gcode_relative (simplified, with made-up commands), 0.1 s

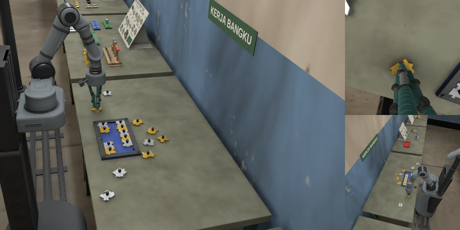R 317 211 22, -1 0 -100, 95 -31 0, 12. Base. Camera 218 -1612 1074, 24 82 -52, 97 -24 6

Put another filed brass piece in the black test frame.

G91 G1 X0.0 Y0.0 Z6.0 A0.0 B0.0 C0.0 S0.0
